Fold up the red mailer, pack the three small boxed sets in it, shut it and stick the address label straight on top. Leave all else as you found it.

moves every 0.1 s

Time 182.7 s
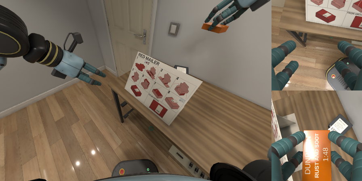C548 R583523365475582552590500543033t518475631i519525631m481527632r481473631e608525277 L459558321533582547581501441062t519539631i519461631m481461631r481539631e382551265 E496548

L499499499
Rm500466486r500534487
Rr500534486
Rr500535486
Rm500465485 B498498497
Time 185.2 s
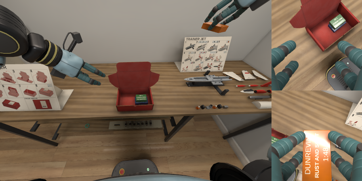C548 R582523365475582552590501543033t518475631i519525631m481527631r481473631e605525279 L458557322533582547581501441062t519539631i519461631m481461631r481539631e379551265 E496548

B493492488
hold
hold
hold
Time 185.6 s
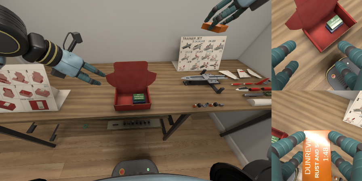C548 R582523365475582551590500543033t518475631i519525631m481527631r481473631e608525277 L458558322534582546581500441062t519539631i519461631m481461631r481539631e382551264 E496548

hold
hold
hold
hold
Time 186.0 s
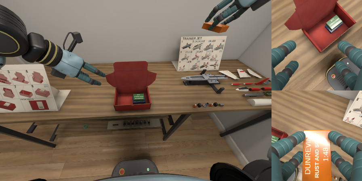C548 R583523364475582552590500543033t518475631i519525631m481527631r481473631e608525277 L458557321533582547581501441062t519539631i519461631m481461631r481539631e382551265 E496548

hold
hold
hold
hold
R485511488500495500500
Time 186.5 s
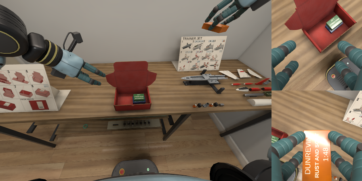C548 R583523365475582551590500543033t518475631i519525631m481527631r481473631e608525277 L458557321533582547581501441062t519539631i519461631m481461631r481539631e382551265 E496548

R469524479500489500500
R457534473500484500500
R453537471500483500500
R451538472500482500500
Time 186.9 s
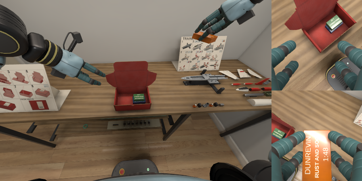C548 R571532358468582548583500555033t518475631i519525631m481527631r481473631e613531273 L458557321533582546581501441062t519539631i519461631m481461631r481539631e382551265 E496548

R450539474499482500500
R449539476499482501500e506511496
R449540478499482501500
R449540479499482501500
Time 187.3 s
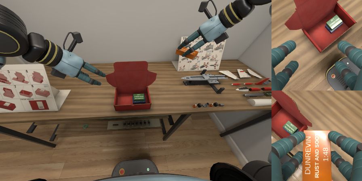C548 R554545350460582541571500571033t518475631i519525631m481527631r481473631e616535272 L458557321533582546581501441062t519539631i519461631m481461631r481539631e382551265 E496548

R449540481500482501500
R448540483500482501500
R447541486500482500500
R446541488500482500500
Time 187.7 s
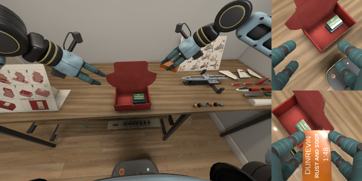C548 R539557345453582533557500582033t518475631i519525631m481527631r481473631e614538275 L458557321533582547581501441062t519539631i519461631m481461631r481539631e382551265 E496548

R446541490500482500500
R446541492500483501500e480506526
R447541494500483501500e476506528
R447541497500483501500e472508530
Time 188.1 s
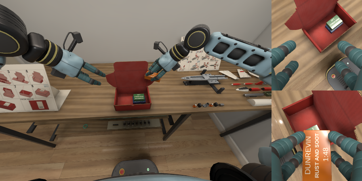C548 R519573342447582521538500593033t518475631i519525631m481527631r481473631e608540284 L458557321533582547581501441062t519539631i519461631m481461631r481539631e382551265 E496548

R446540499500482501500e467511532
R446541501500482501500e461512533
R445541503501483501500e457515532
R446541505501483501500
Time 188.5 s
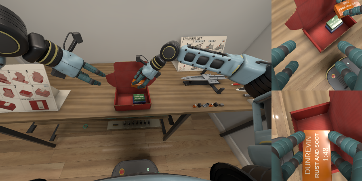C548 R503585342444582511520501598033t518475631i519525631m481527631r481473631e596544295 L458557321533582547581501441062t519539631i519461631m481461631r481539631e382551265 E496548

R446540507501483500500
R446540509501483500500
R449537510501484501500
R464527507501489501500
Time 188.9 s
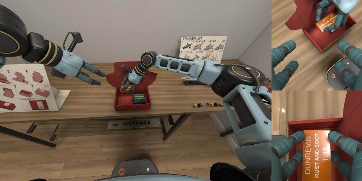C548 R483600345443582498498501600033t518475631i519525631m481527631r481473631e578551303 L459557321533582547581501441062t519539631i519461631m481461631r481539631e382551265 E496548

R481514504
R494504500
hold
hold
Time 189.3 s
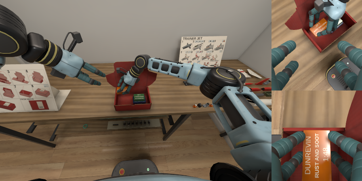C548 R478604346443582496493501600033t518475631i519525631m481527631r481473631e573554305 L459557321533582547581501441062t519539631i519461631m481461631r481539631e382551265 E496548

hold
hold
hold
R502499500
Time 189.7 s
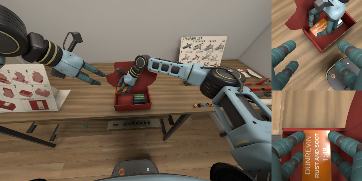C548 R478604346443582496493500600033t518475631i519525631m481527631r481473631e573554305 L459557321534582547581501441062t519539631i519461631m481461631r481539631e382551264 E496548

hold
hold
hold
R503519497
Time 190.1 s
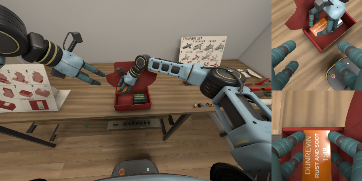C548 R478604346443582496493500600033t518475631i519525631m481527631r481473631e573554305 L459557321534582547581501441062t519539631i519461631m481461631r481539631e382551265 E496548

R505538495e503516498
R505550494e501522498
R504547496e497520499
R502540498
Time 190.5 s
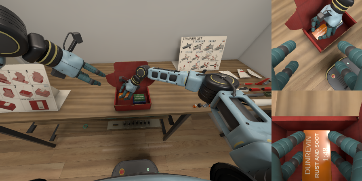C548 R480620345443582496493501600033t518475631i519525631m481527631r481473631e573560304 L459558321533582547581501441062t519539631i519461631m481461631r481539631e382551264 E496548

R501534498
R501526498
R501518499501500500500
R501510499
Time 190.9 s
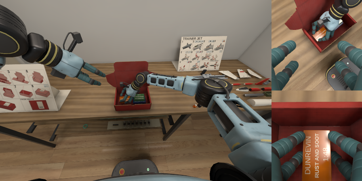C548 R480628345443582496493500600033t518475631i519525631m481527631r481473631e572565304 L459557321534582547581501441062t519539631i519461631m481461631r481539631e382551264 E496548

hold
hold
R501500499
hold
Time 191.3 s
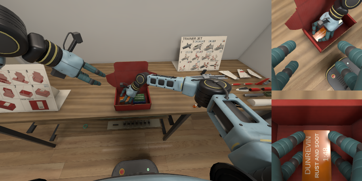C548 R480629345443582496493500600033t518475631i519525631m481527631r481473631e572566304 L459558321534582547581501441062t519539631i519461631m481461631r481539631e382551265 E496548

hold
hold
Rt500488499i500512500m500470487r500529487
Rt500488500m500472488r500528488
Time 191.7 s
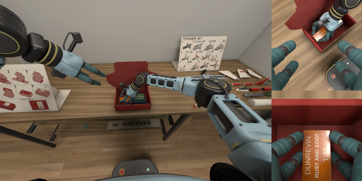C548 R480629345443582496493500600043t518470631i519529631m481527631r481473631e572566304 L459558321534582547581501441062t519539631i519461631m481461631r481539631e382551265 E496548

Rm500474489r500526489
Rm500475490r500525490
Rm500477491r500523491
Rm500478492r500522492
Rm500480492r500520492
Rm500481493r500519493
Rm500483494r500517494
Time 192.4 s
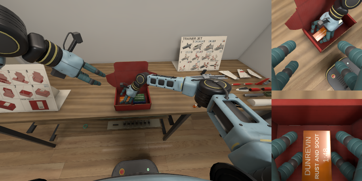C548 R480629345443582496493500600057t518464631i519536631m481528630r481472630e572566304 L459558321534582547581501441062t519539631i519461631m481461631r481539631e382551265 E496548

Rm500484495r500516495
Rm500486496r500514496
Rm500487497r500513497
Rm500489497r500511498
Rm500490498r500509498
Rm500492499r500508499
Rm500494499r500507499
Rm500495499r500505499
Rm500496500r500504500
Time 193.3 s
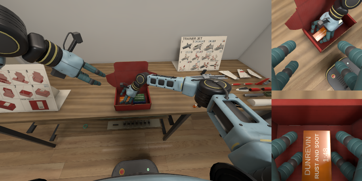C548 R480629345443582496493500600057t518464631i519536631m481529630r481471630e572566304 L459558321534582547581501441062t519539631i519461631m481461631r481539631e382551265 E496548

Rm500498500r500502500
Rm500499500r500501500
Rm500501500r500499500
Rm500502500r500498500
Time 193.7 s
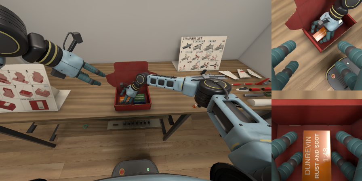C548 R480629345443582496493500600057t518464631i519536631m481530630r481470630e572566304 L459558321534582547581501441062t519539631i519461631m481461631r481539631e382551265 E496548

Rm500503501r500497501
Rm500504501r500496501
Rm500505501r500495501
Rm500505500r500495500
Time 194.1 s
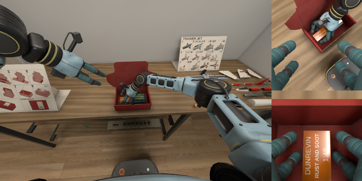C548 R480629345443582496493500600057t518464631i519536631m481534631r481466631e572566304 L459558321534582547581501441062t519539631i519461631m481461631r481539631e382551265 E496548

hold
hold
hold
R501487499
R501475499
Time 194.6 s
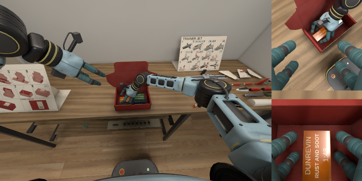C548 R480629345443582496493500600057t518464631i519536631m481537631r481463631e572565304 L459558321534582547581501441062t519539631i519461631m481461631r481539631e382551265 E496548

R501460499
R500452499e503477503
R500447498e502474503
R500449499e501475502
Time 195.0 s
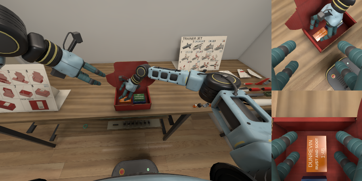C548 R480614345443582497493500600057t518464631i519536631m481537631r481463631e574558304 L459557321534582547581501441062t519539631i519461631m481461631r481539631e382551265 E496548

R501463499
R501480499
hold
hold
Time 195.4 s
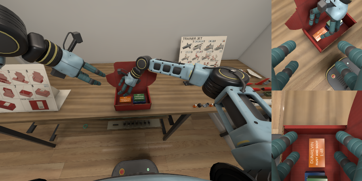C548 R480605345443582496493500600057t518464631i519536631m481537631r481463631e575554305 L459557321534582547581501441062t519539631i519461631m481461631r481539631e382551265 E496548

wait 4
R501500498
hold
hold
hold
R512494495501487497500t500506500i500494500m500494500r500506500 L500505500498516502500t500494500i500506500m500506500r500494500
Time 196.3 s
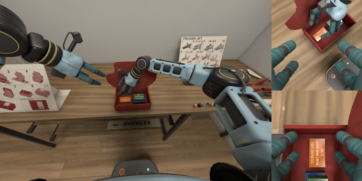C548 R480605345443582496493500600057t518464631i519536631m481537631r481463631e575554304 L459557321534582546580501440062t519539631i519461631m481462631r481539631e382551265 E496548

R523489490501475494500t500512500i500488500m500488500r500512500 L499512502496532505500t500488500i500512500m500512500r500488500
R532484487502465491500t500512500i500488500m500488500r500512500 L499516506494544507500t500488500i500512500m500512500r500488500
R535483486503462491500i500489500m500488500r500512500 L499515509495548508500t500488500i500512500m500512500r500488500
R536483486504461491500t500510498i500486497m500486497r500514497 L500514512496549509500t500496499i500506499m500506499r500494499
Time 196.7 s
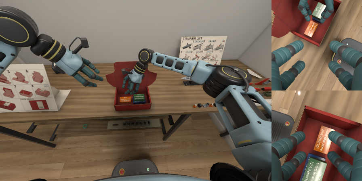C548 R490600341456587480456499590032t518476631i519524631m481524631r481476631e575552304 L458562323544587522543501410035t519525631i519474631m481474631r481526631e384554268 E496548

R536483485505461491500t500504500i500496500m500496500r500504500e497485500 L500512514497549509500t500485495i500523493m500523493r500477493
R536483486506461491500t500511496i500485495m500485495r500515495 L501511516499549510500t500496499i500506499m500506499r500494499
R536482486507461492500t500499500i500503501m500502501r500498501 L500510517500549510500t500484495i500523492m500522492r500478492e529488532
R536482487507461493500e500489500 L501509518502549511500t500504503i500495503m500495503r500505503e527474526
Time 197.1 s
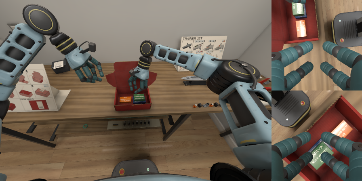C548 R502595336475592471422498562017t518483629i519515629m481515629r481485629e576548304 L458567328539592495487500401007t519513628i519490627m481490627r481510627e393555278 E496548

R537482487508461494500t500495502e507487497 L501508518503549510500i500492503m500492503r500507503e526463522
R538482488508461494500 L500507518505548510500e527464519
R538481489509461495500 L500506518506548509500r500507502e528464516
R538482491509461497500 L500505518508548508500t500501500e528469514
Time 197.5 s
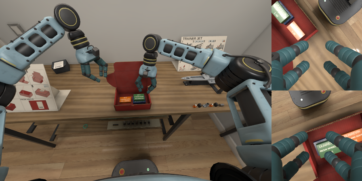C548 R515589332493596474402499522026t518479631i519521631m481520631r481480631e580543302 L457570334522596482435500424025t519521631i519480631m481480631r481520631e402544285 E496548

R537481493510461498500 L499505519509549507500e527473511
R538481496510461499500 L499505518510549506500e524482510
R537481500510461500500 L499505518511549505500e521491510
R536481504509461501500 L499505518511549504500e517496508
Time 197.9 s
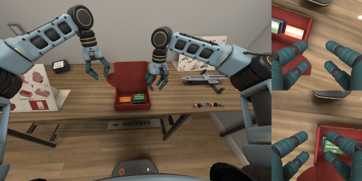C548 R527583332502599485403499477026t518479631i519521631m481520631r481480631e588540298 L456572341506599484404501471026t519521631i519479631m481479631r481521631e409536288 E496548

R534481509509461502500 L499505518511549502500
R530482517509461504500 L499505518512549501500
R524485524509462505500 L499505518512549499500
R515489531508462506500 L499505518511549498500
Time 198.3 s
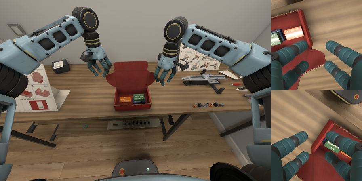C548 R537578339501600496422499437026t518479631i519521631m481520631r481480631e595540295 L456573347500600495404501527026t519521631i519479631m481479631r481521631e412537290 E496548

R507492535507462506500 L498505518510549496500e498504500
R500495538507461507500 L497505518509549495500
R495496539506461508500 L497505518509549493500
R492498539506462509500e481502511 L497504518508549492500
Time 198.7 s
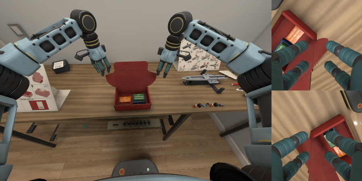C548 R537576350494600501453498412026t518479631i519521631m481520631r481480631e593541296 L456575353505600503429501570026t519521631i519479631m481479631r481521631e411539290 E496548

R489500539505462509500e475502513 L497504518507549491500
R486502539504462510500e468502515 L497504519505549491500
R485503537503464510500 L497504518504546491500
R489502525502474507500 L498503512503533494500
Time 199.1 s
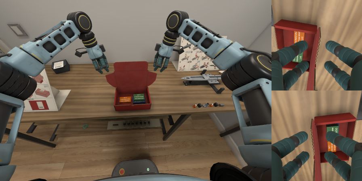C548 R533577365481598499500499400026t518479631i519521631m481520631r481480631e583542301 L455577361519598502484501599026t519521631i519479631m481479631r481521631e413542291 E496548

R494502513
L500499500502506499500
hold
R500499498
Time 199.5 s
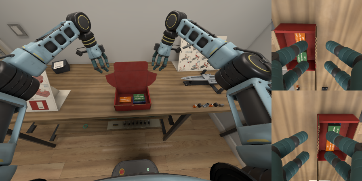C548 R532577367480598498507500400026t518479631i519521631m481520631r481480631e579542302 L455577362521598501493500600026t519521631i519479631m481479631r481521631e415542292 E496548

hold
hold
hold
R499499499
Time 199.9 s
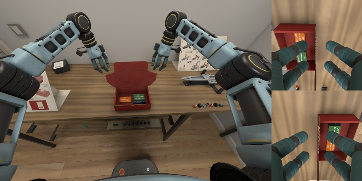C548 R532577367480598498507500400026t518479631i519521631m481520631r481480631e579542302 L455577362521598502493500600026t519521631i519479631m481479631r481521631e415542292 E496548

hold
hold
hold
R497512496t500505500i500496500m500495500r500505500 L503512498t500495500i500505500m500505500r500495500
